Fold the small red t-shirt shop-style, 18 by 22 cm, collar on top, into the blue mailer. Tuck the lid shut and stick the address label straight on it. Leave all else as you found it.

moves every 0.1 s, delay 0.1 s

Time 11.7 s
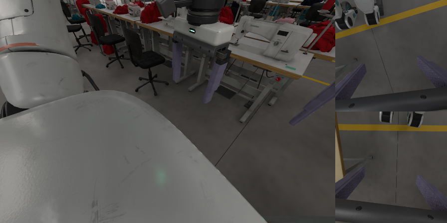C549 R579555276500600500441500581128e593499202 L516560326500600500442500581128e441486332 E554549

L501500500 B522499436
B523499432
B525498429
B526498425
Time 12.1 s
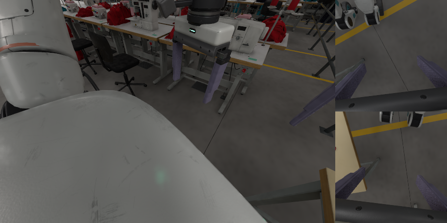C549 R579555276500600500441500581128e593499202 L516560326500600500442500581128e441486332 E554549

B527498422
L501500499 B528498420
B528498419
B528498418
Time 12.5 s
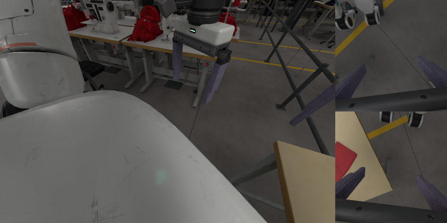C549 R579555276500600500441500581128e593499202 L516560326500600500442500581128e442485332 E554549

B529498417
B529498417
B529498418
B528498419
